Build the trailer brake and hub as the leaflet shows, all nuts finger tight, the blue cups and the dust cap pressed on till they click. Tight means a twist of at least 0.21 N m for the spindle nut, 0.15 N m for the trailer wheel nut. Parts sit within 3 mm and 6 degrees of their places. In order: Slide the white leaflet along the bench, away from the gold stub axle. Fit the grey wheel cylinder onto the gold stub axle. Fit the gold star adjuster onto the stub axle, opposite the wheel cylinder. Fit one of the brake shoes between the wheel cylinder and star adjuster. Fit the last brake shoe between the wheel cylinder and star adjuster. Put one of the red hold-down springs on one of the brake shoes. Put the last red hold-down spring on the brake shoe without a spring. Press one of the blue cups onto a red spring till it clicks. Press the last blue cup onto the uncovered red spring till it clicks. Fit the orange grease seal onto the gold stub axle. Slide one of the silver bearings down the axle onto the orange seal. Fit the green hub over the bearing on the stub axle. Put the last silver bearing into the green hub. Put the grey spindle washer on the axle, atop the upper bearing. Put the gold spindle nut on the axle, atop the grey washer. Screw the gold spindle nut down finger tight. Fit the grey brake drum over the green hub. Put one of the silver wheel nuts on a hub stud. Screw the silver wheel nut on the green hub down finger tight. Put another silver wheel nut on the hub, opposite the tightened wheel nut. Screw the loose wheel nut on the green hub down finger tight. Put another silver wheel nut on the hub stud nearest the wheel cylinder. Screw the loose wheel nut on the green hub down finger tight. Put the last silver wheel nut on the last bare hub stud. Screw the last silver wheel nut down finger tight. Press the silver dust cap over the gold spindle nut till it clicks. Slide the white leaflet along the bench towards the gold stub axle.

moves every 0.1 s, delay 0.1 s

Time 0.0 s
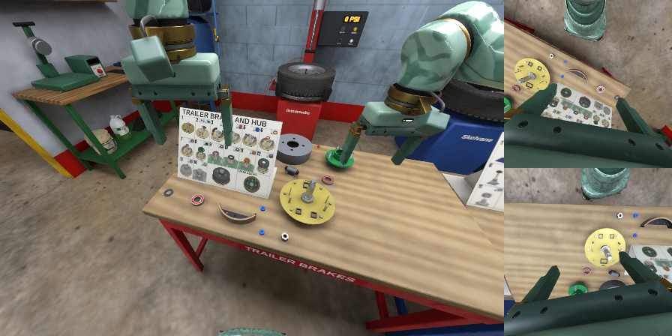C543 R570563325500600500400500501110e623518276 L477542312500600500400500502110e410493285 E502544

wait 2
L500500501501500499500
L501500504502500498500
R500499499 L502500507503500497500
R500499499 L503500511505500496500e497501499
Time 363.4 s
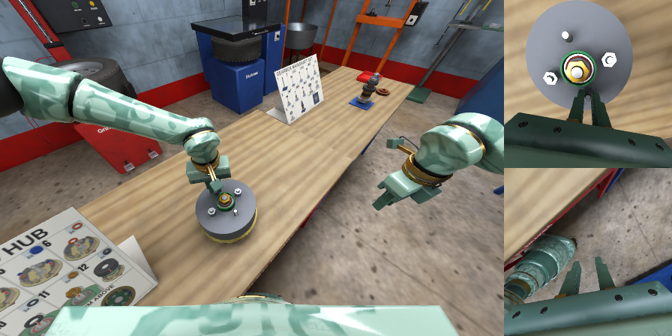C549 R589599306500600500593500538027e639536254 L474613323500600500403501478014e416519302 E500550

L499507500499560500500
L499507500500556500500
L499506500500536501500
L500506500500514501500
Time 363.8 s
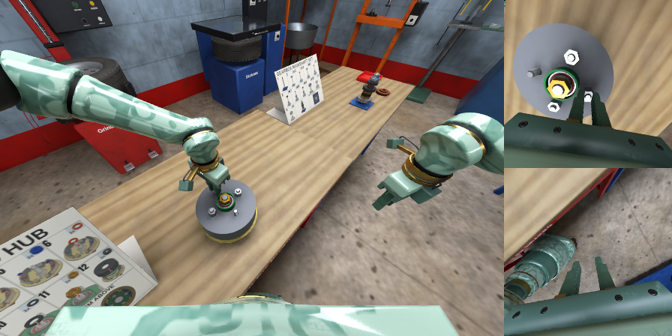C549 R589599306500600500593500538027e639536254 L473613323501600500423500563014e417517302 E500550

hold
L500506500500501500500
hold
L500505500
L500500500
L500494500500497500500
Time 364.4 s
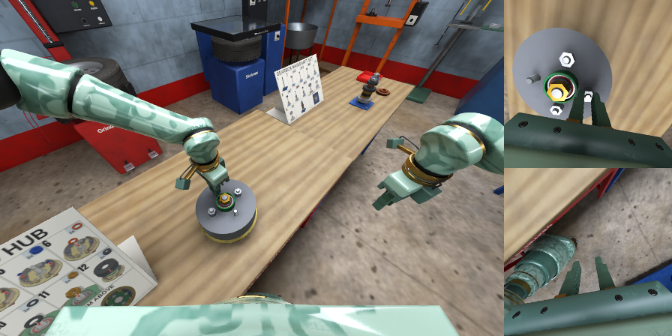C549 R589599306500600500593500538027e639536254 L473613323500600500426500567014e418517302 E500550

L500493500500477500500
L500495499500455500500
L500499499500445500500e499501500
L500500500500443500500
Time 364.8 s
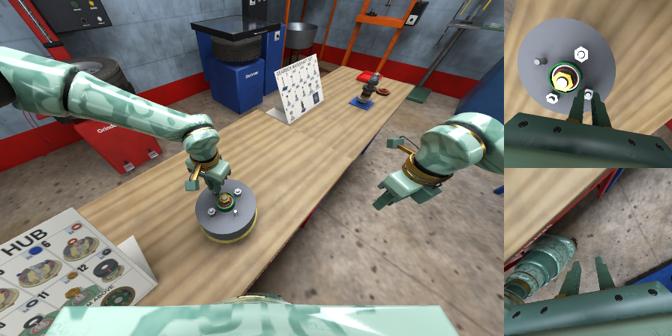C549 R589599305500600500593500538027e639536254 L473611323500600500405500530014e417517302 E500550

L500500500500442500500
L500500500501442500500
L500500500501442500500
L500500500500442499500
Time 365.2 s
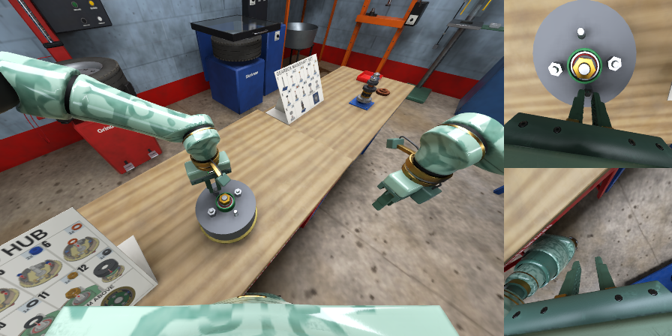C549 R589599305500600500593500538027e639536254 L473611323500600500409500458014e416518302 E500550

L500500500500443499500
L499500500500443500500
L500500500501442500500
L500500499501442500500e498504500
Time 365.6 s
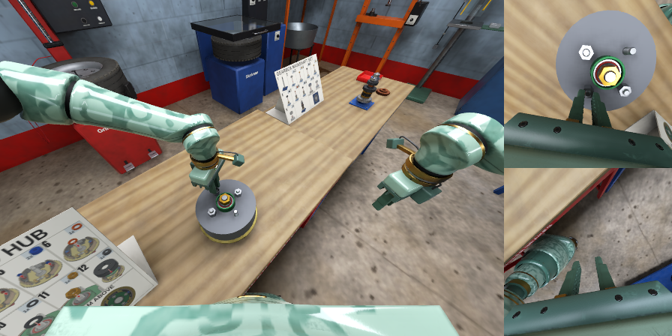C549 R589599305500600500593500538027e639536254 L473611323500600499471500404014e414521301 E500550

L500500500500443500500
L500499500500443500500
L499500500500442500500
L499500499501442500500
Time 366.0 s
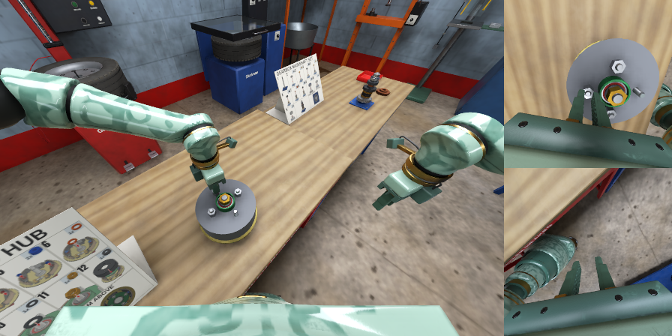C549 R589599305500600500593500538027e639536254 L473611323500600500562500421014e413523301 E500550

L499500499501442500500
L500500499500442500500
L500500500500442500500e498507500
L500500500500443500500
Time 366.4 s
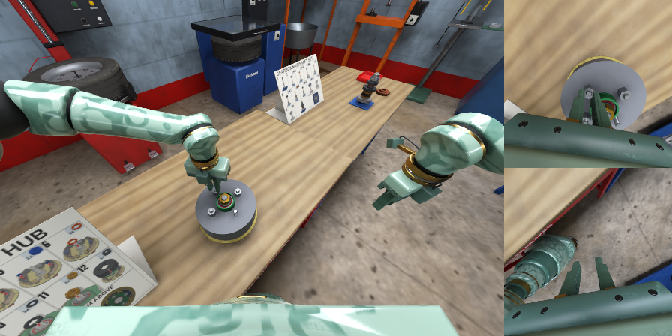C549 R589599305500600500593500538027e639536254 L473611323500600500600500495014e411528301 E500550

L500500499501443500500
L500500499501442500500
L500500499500442500500
L500500499500442500500
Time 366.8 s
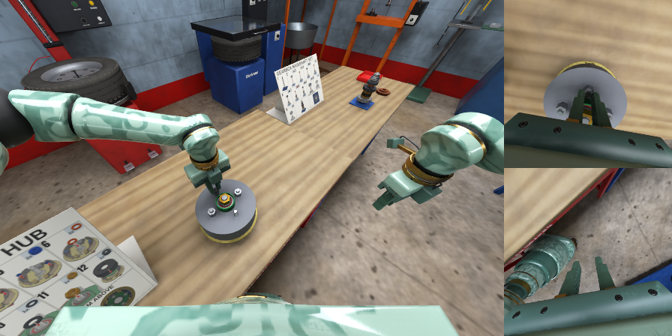C549 R589599305500600500593500538027e639536254 L473611323500600500570500571014e409531301 E500550

L500500499500443500500
L500500499500443500500e498509499
L500500500501442500500
L500501500501446500500
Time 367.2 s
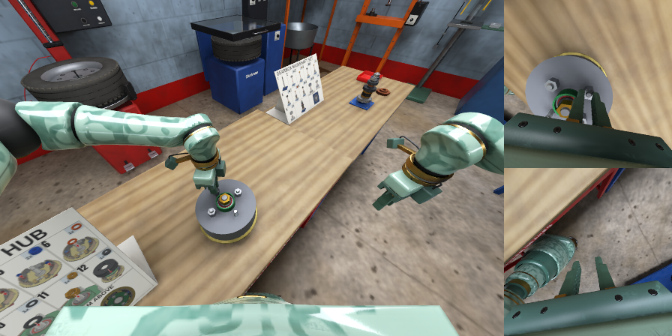C549 R589599305500600500593500538027e639536254 L473611323500600500493500600014e408536300 E500550

L500506499500466500500
L500511499500491500500
L500510500500522500500
L500507500500546500500
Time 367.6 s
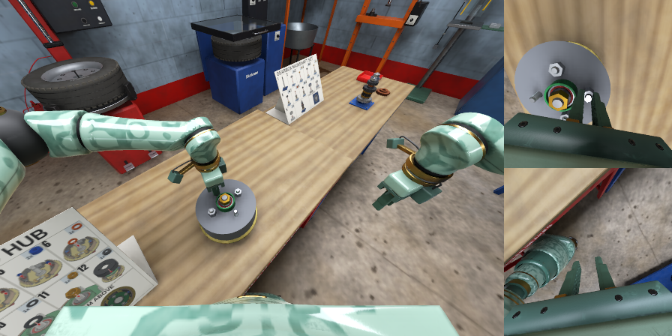C549 R589599306500600500593500538027e639536254 L473613323500600500458500591014e407540300 E500550

L500507500499558500500
L500507500499560500500
L500507499500560500500e506488503
L500507499500560501500
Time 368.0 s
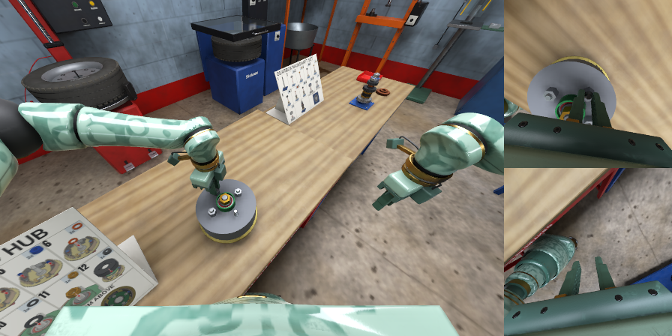C549 R589599306500600500593500538027e639536254 L473613323500600500527500596014e408536300 E500550

L500507499499560501500
L500507499499560501500
L500507498499560500500
L500507498500560500500
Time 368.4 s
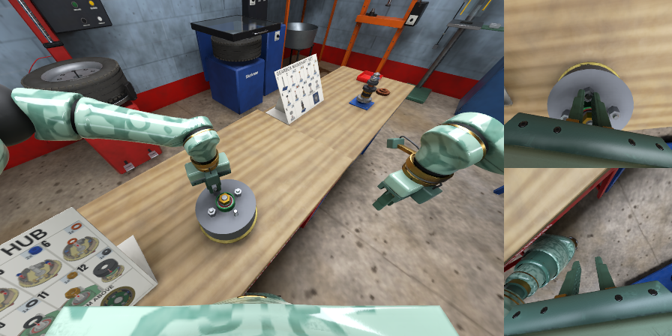C549 R589599305500600500593500538027e639536254 L473613324500600500590500543014e410531301 E500550

L500507498500560501500
L500507498499560501500
L500507497499560501500
L500507497500560501500
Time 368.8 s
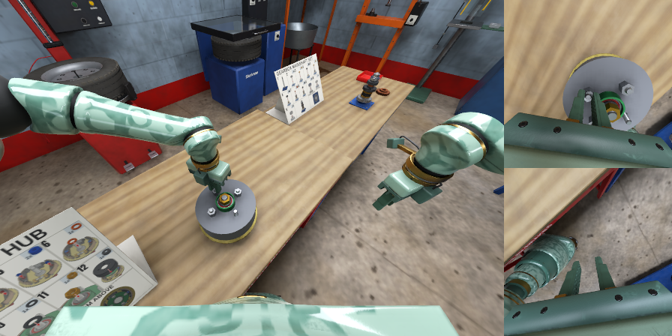C549 R589599305500600500593500538027e639536254 L473613324501600500586500450014e412527302 E500550

L499507497500560501500
L499507497499560501500
L499507497499560501500
L498507498499560501500e506492501
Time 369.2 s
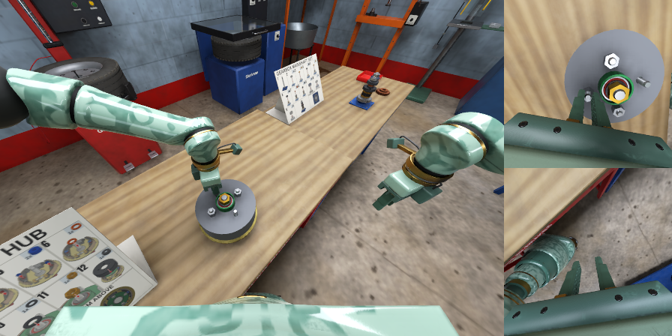C549 R589599305500600500593500538027e639536254 L474613324500600501528500404014e414523302 E500550

L498507498499560501500
L498507498499559501500
L498507498500559500500
L498507498500560500500
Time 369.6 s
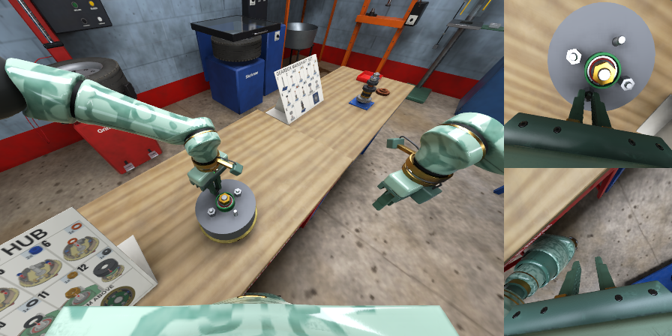C549 R589599305500600500593500538027e639536254 L474613324500600500446500416014e416520302 E500550

L498507498500560501500
L498507499499560501500
L498507499499560501500
L498507499500560501500
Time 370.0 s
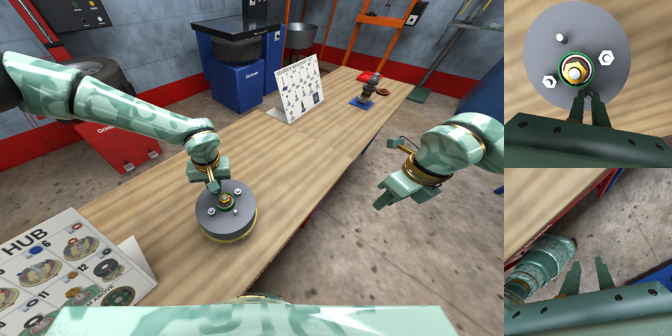C549 R589599305500600500593500538027e639536254 L474613323500600500400500497014e417518302 E500550

L498507499500559500500
L499506499499556500500
L499506499499536501500
L499506499500514501500
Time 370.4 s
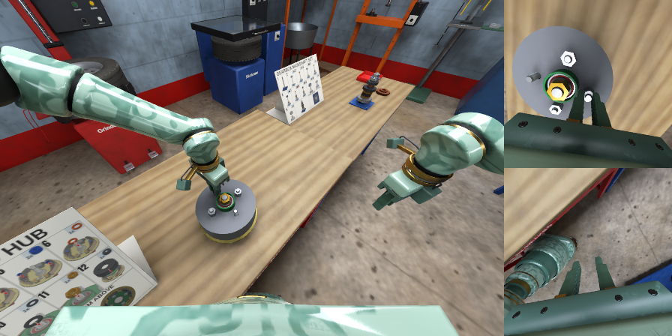C549 R589599305500600500593500538027e639536254 L473614323501600500424500564014e419516302 E500550

L500506499500503500500
hold
L500505499
L500499500
L500493500500497500500
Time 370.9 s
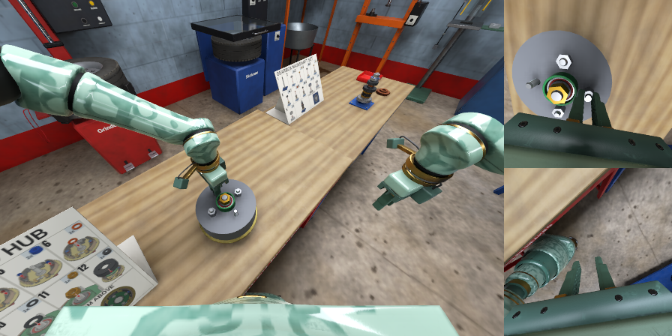C549 R589599305500600500593500538027e639536254 L473614323500600500432500573014e419516302 E500550

L500491500500477500500
L500495499500455500500
L500499499500444500500e499501500
L500500500500441500500
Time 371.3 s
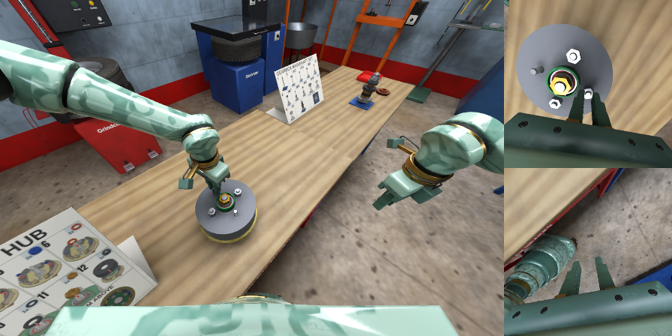C549 R589599305500600500593500538027e639536254 L473611323500600500412500547014e418515301 E500550

L500500500500441499500
L500500500500442499500
L500500500500442500500
L500500500500441500500
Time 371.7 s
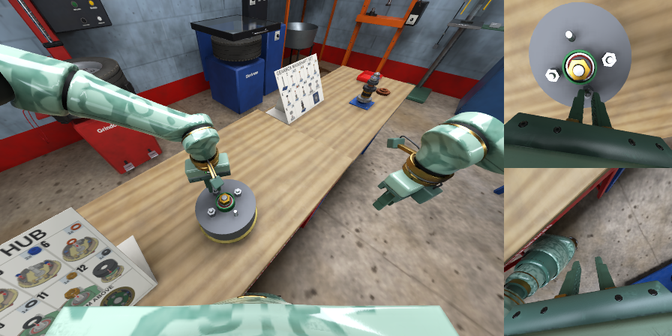C549 R589599305500600500593500538027e639536254 L473611323500600500403500474014e417516301 E500550

L500500500501441500500e498502500
L499500500501442500500
L500500499500442500500
L500500500500441500500
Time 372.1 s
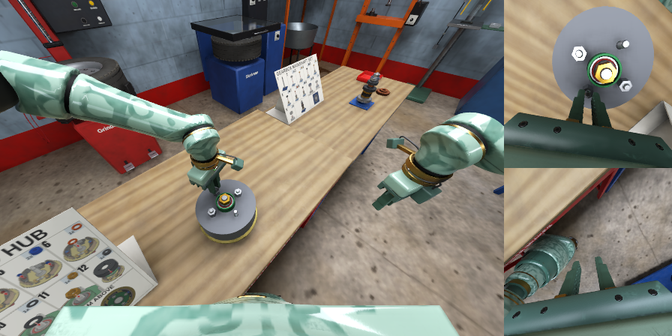C549 R589599306500600500593500538027e639536254 L473612323500600500466500406014e416518302 E500550

L500500500501441500500
L499500500501442500500
L499499500501442499500
L500500500500441499500e498504500
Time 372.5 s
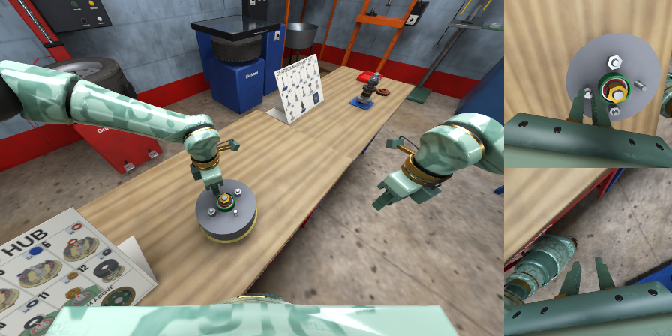C549 R589600305500600500593500538027e639536254 L473612323500600500549500413014e414521301 E500550

L500500499500441500500
L500500499500442500500
L499499499500442500500
L499500499500441500500
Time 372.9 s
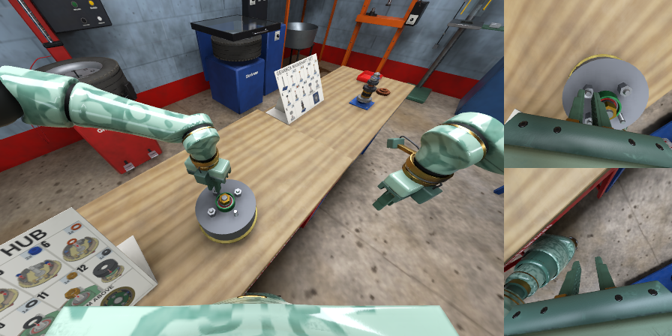C549 R589599305500600500593500538027e639536254 L473611323500600500598500481014e413523301 E500550

L500500500500441500500
L500500500501442500500
L500500499501442500500
L500500499500442500500
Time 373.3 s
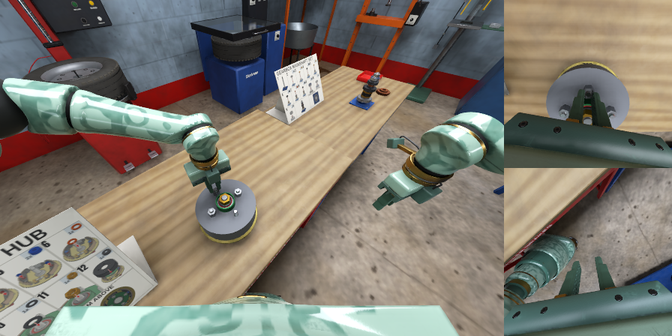C549 R589599305500600500593500538027e639536254 L473611323500600500579500562014e410527301 E500550

L500500499500441500500e496509499
L500500499500441500500
L500500499500442500500
L500501500500446500500
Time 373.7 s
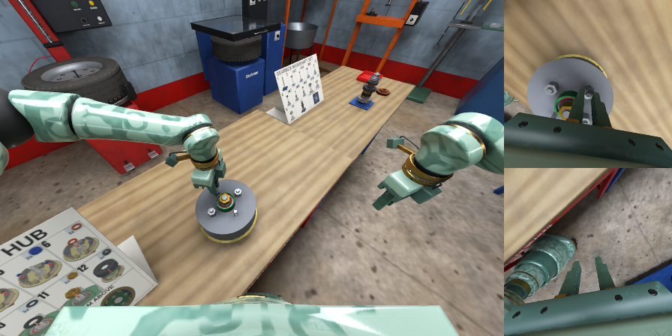C549 R589599305500600500593500538027e639536254 L473611323500600500515500599014e409532300 E500550

L500507500500465500500
L500513499500491500500
L500510499500522500500e504497502
L500507500500546500500
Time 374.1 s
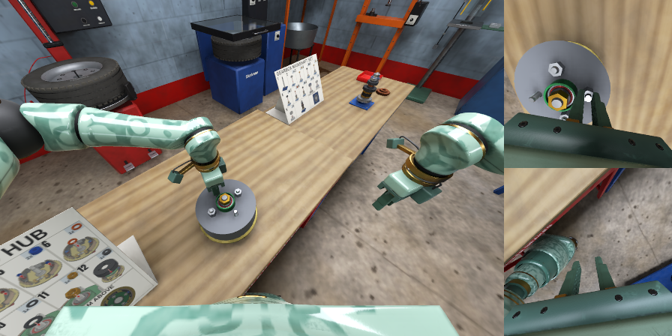C549 R589599305500600500593500538027e639536254 L473614323500600500455500589014e408537300 E500550

L500507499499557500500
L500507499499560500500
L500507499500560500500
L500507499500560501500
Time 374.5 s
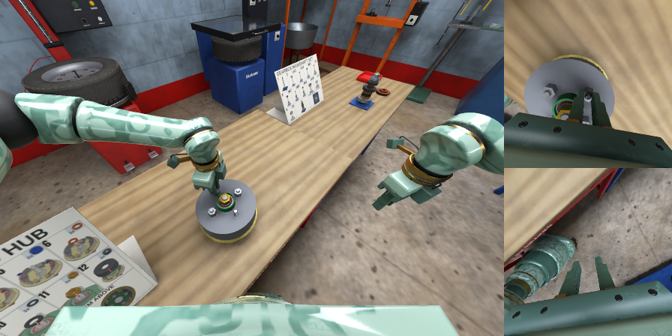C549 R589599305500600500593500538027e639536254 L473614324500600500527500596014e410532301 E500550

L500507499499560501500
L500507498499560501500
L500507498499560500500e507491502
L500507498499560500500
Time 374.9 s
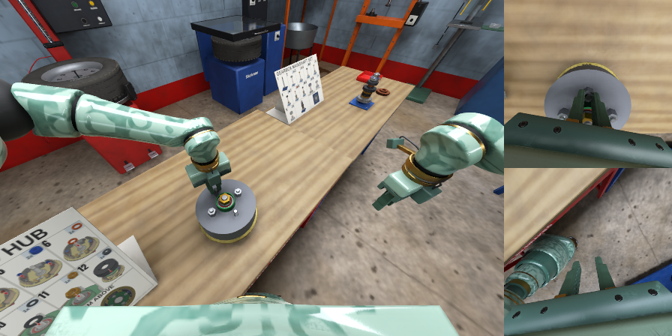C549 R589599305500600500593500538027e639536254 L473614324500600501590500543014e411528302 E500550

L500507498499560501500
L500507498500560501500
L500507498500560501500
L499507498499560501500
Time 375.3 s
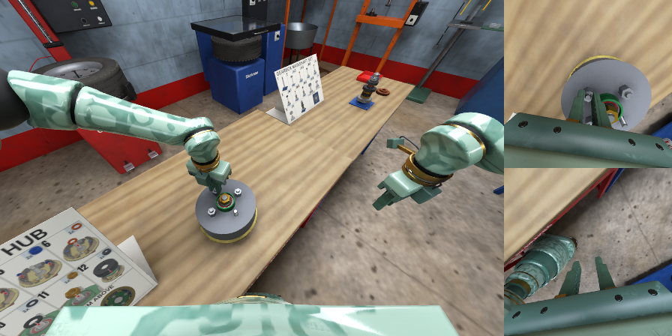C549 R589599305500600500593500538027e639536254 L473614324501600501591500459014e414524302 E500550

L499507498499560501500
L499507498499560501500
L499507498500559501500
L498507498500559500500
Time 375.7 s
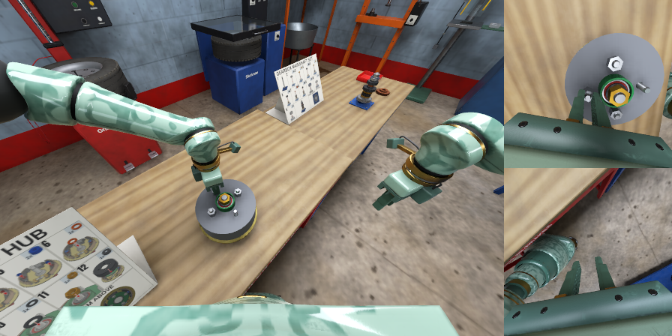C549 R589599305500600500593500538027e639536254 L474614324500600500528500404014e416521302 E500550

L498507498499560500500
L498507498499560501500
L498507498500560501500
L498507499500560500500
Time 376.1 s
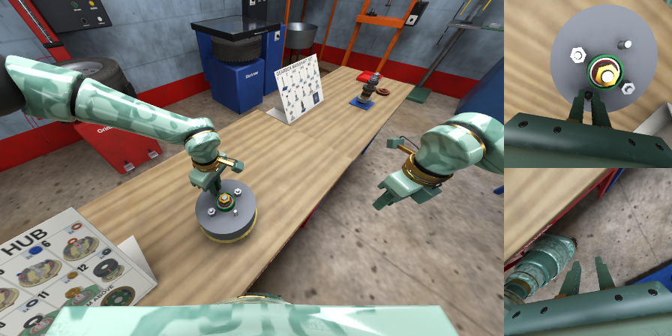C549 R589599305500600500593500538027e639536254 L474614323500600500446500416014e417519302 E500550

L499507499499560500500e500505501
L499507499500559501500
L499507499500559501500
L499507499499560501500
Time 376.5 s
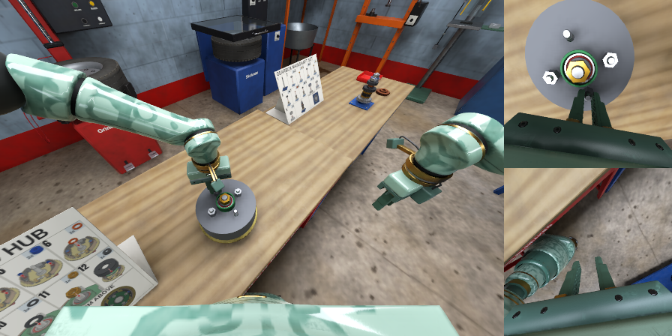C549 R589599306500600500593500538027e639536254 L474614323500600500401500486014e418518302 E500550

L499507499499560501500
L499507499499556500500
L499506499500536500500
L500506499500514501500
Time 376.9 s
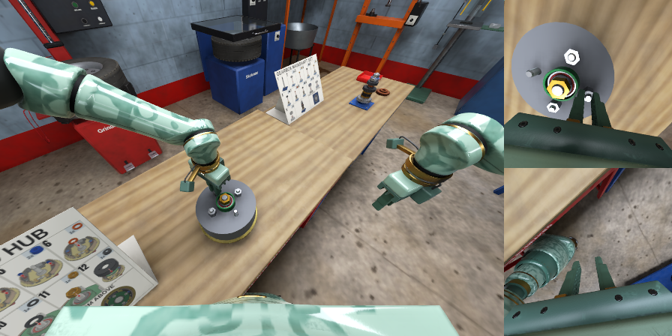C549 R589599306500600500593500538027e639536254 L473614323500600500424500564014e419517302 E500550

hold
hold
L500498499500501500500
L500491500500498500500
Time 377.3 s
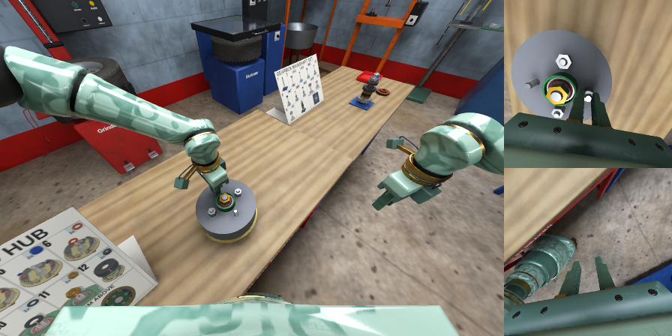C549 R589599306500600500593500538027e639536254 L473614323500600500432500573014e419516302 E500550

L500490500500479500500
L500495499500459500500
L500500499500448499500
L500500500500446499500
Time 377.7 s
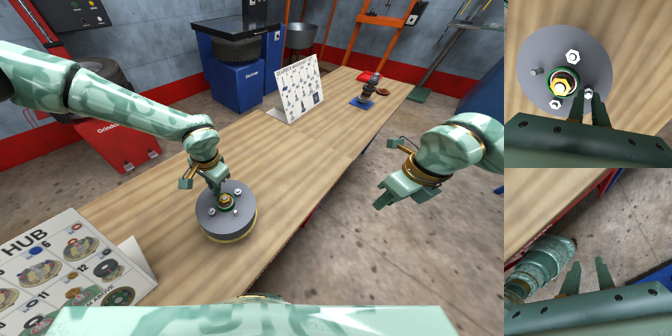C549 R589599305500600500593500538027e639536254 L473611323500600500413500550014e418515302 E500550

L500500500500447500500
L500501500500450500500
L500508500500468500500
L500514500500492500500
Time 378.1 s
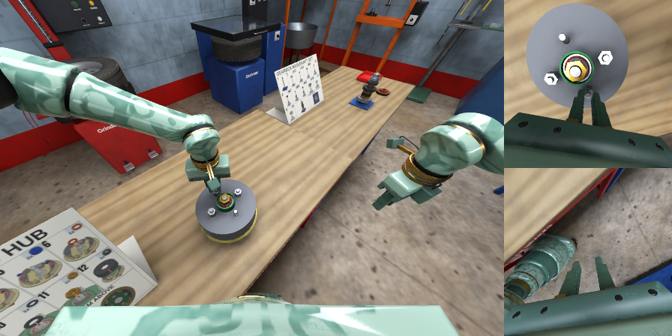C549 R589599305500600500593500538027e639536254 L473612323500600500403500475014e417517302 E500550

L500511499500520500500
L500506499500541500500e505496502
L500507499500551500500
L500507499500553500500
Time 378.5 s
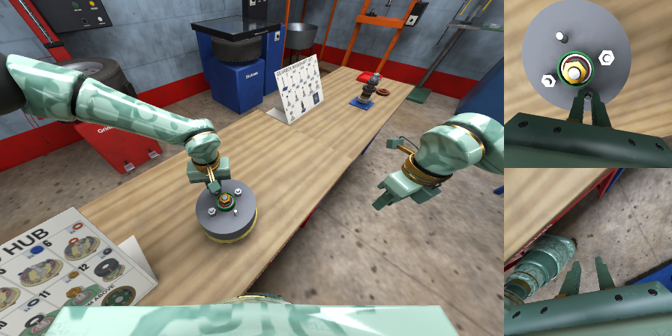C549 R589599306500600500593500538027e639536254 L474614323500600500400500494014e418518303 E500550

L500507499500553501500
L500507499499550501500
L500507499499532501500
L500506499500513500500
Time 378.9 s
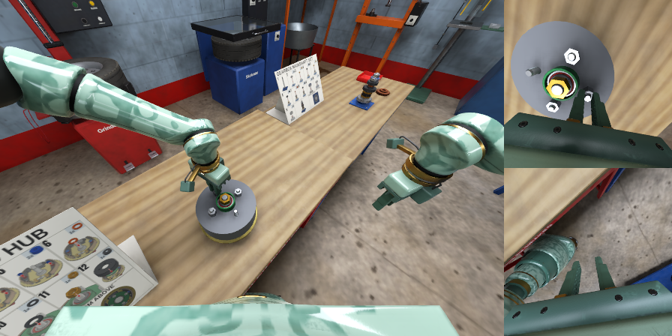C549 R589599305500600500593500538027e639536254 L473614323500600500422500563013e419516302 E500550

hold
hold
L500498499
L500491499500496501514
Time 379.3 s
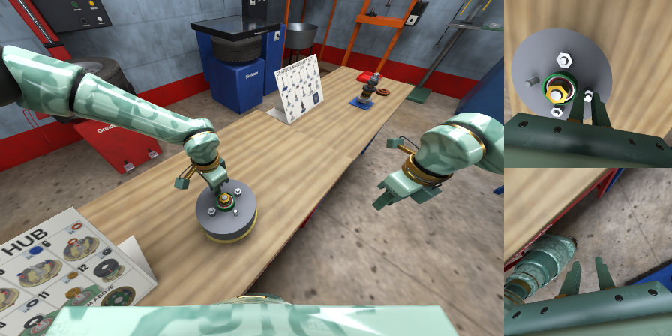C549 R589599305500600500593500538027e639536254 L473614323501600500430500571014e419516302 E500550

L500490500500476500500
L500495499500454500500
L500499499500443500500
L500500500500440500500
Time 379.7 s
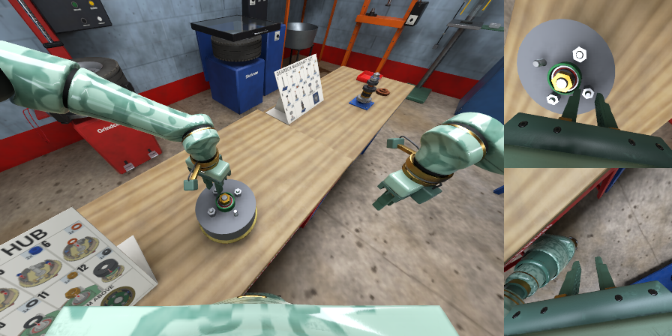C549 R589599305500600500593500538027e639536254 L473611323500600500406500533028e418515302 E500550

L500500500500440500500
L500501500501444500500e498502500
L500509499501464500500
L500516499
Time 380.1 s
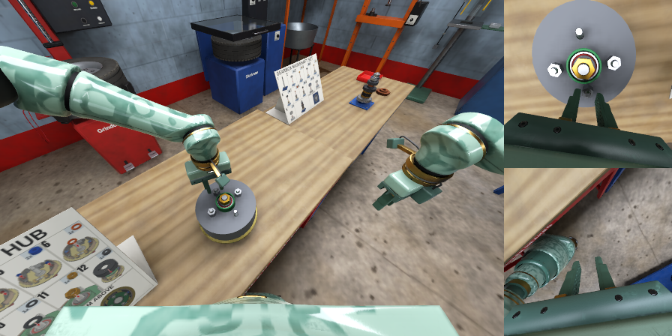C549 R589599305500600500593500538027e639536254 L473611323500600500408500460028e417516302 E500550

L500513499500498499500
L500505500500500499472
hold
hold
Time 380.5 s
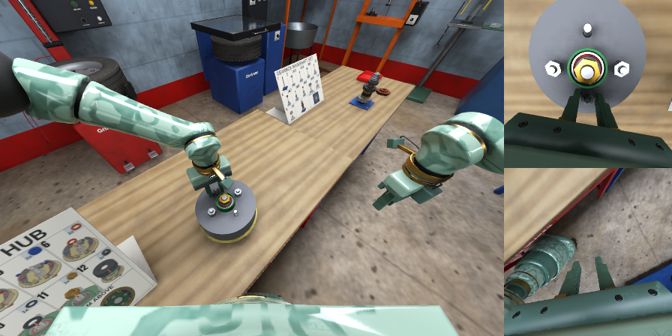C549 R589599305500600500593500538027e639536254 L474616323500600500414500449020e418519302 E500550

hold
L500499499500502500500
L500499499500514500500
L499499499500524501500
L500499499500518501500
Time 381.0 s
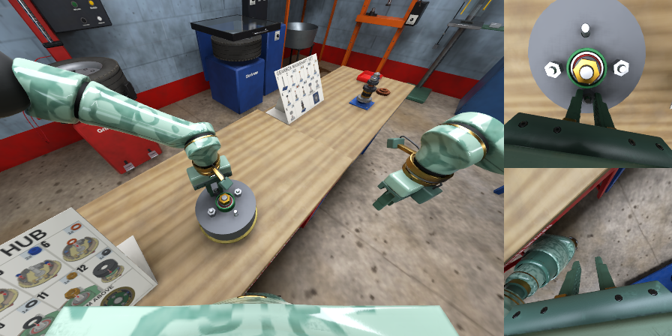C549 R589599305500600500593500538027e639536254 L474616323500600500412500452020e418519302 E500550

L500499499500508500500
hold
hold
L500499499500501500510
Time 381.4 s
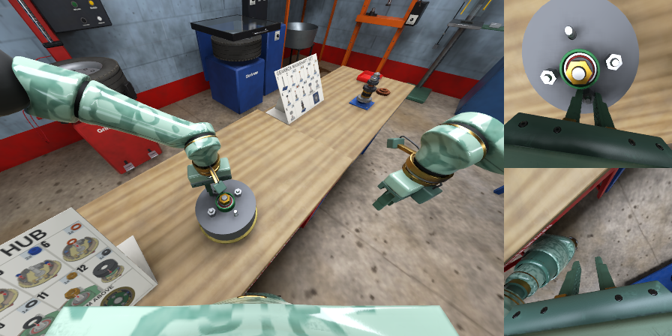C549 R589599305500600500593500538027e639536254 L474616323500600500404500471020e418519302 E500550

L500499499500501500507
hold
hold
L499498500
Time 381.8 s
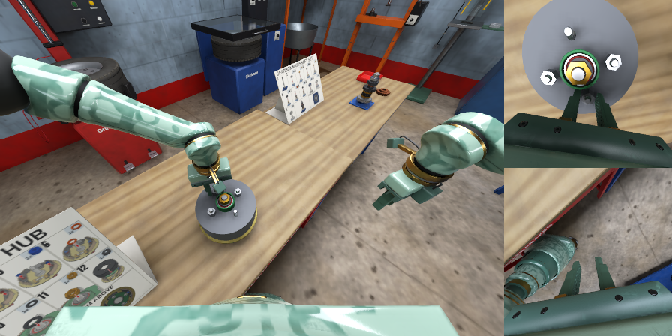C549 R589599305500600500593500538027e639536254 L474616323500600500404500471027e418519303 E500550

L499489500
L500478500
L500474500
L500478499
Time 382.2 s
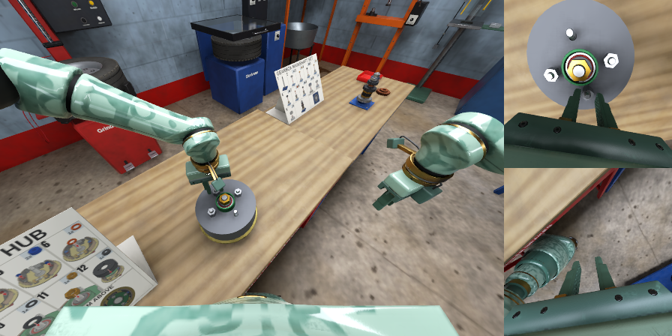C549 R589599305500600500593500538027e639536254 L473611323500600500404500472027e417516301 E500550

L500487499
L500495500
hold
hold
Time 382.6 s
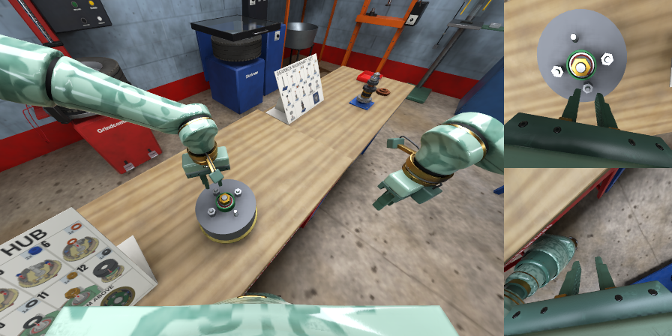C549 R589599305500600500593500538027e639536254 L473605323500600500404500472027e416512300 E500550

L484496495499489500508
L466492491498478500500
L453490488498471500500e452505477
L449490487498468500500e446512471
